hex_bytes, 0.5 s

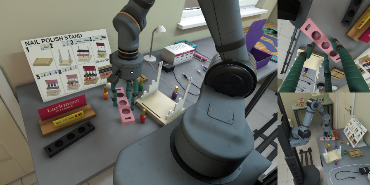R -17 450 479, -1 100 -1, -95 -2 -31, 61. Base. Camera 582, 5 64 77, 100 -8 0

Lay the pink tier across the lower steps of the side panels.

6DC5317558138133AC9A5800800800
